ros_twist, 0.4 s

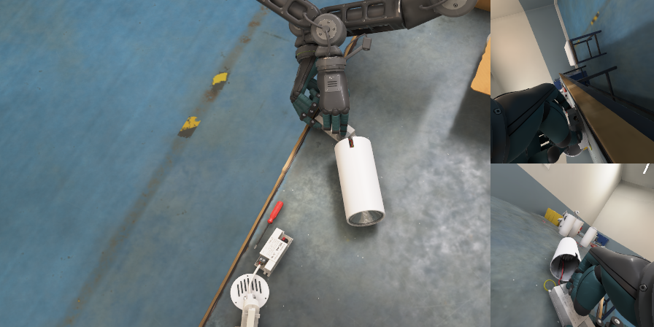R 454 260 36, 30 22 -93, 87 34 36, 0, tips 21 44 80, 18 47 124, 6 43 75, -10 40 66. L 422 209 18, 42 85 -33, -89 45 3, 21, tips 15 -22 124, 15 -73 125, 7 -44 63, -10 -42 56. Base. Camera 1242 498 1352, -42 -27 -87, -42 90 -8

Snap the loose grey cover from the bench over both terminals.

right_twist: {linear: {x: 0.001, y: 0.002, z: -0.012}, angular: {x: 0.00, y: 0.00, z: 0.00}}
right_gripper: {position: 0.000}
right_thumb: {thumb_x: 0.000, thumb_y: 0.000, thumb_z: 0.000}
right_index: {index_x: 0.000, index_y: 0.000, index_z: 0.000}
right_middle: {middle_x: 0.000, middle_y: 0.000, middle_z: 0.000}
right_ring: {ring_x: 0.000, ring_y: 0.000, ring_z: 0.000}
left_twist: {linear: {x: 0.000, y: 0.000, z: 0.000}, angular: {x: 0.00, y: 0.00, z: 0.00}}
left_gripper: {position: 0.005}
left_thumb: {thumb_x: 0.000, thumb_y: 0.000, thumb_z: 0.000}
left_index: {index_x: 0.000, index_y: 0.000, index_z: 0.000}
left_middle: {middle_x: 0.000, middle_y: 0.000, middle_z: 0.000}
left_ring: {ring_x: 0.000, ring_y: 0.000, ring_z: 0.000}
cmd_vel: {linear: {x: 0.000, y: 0.000}, angular: {z: 0.000}}
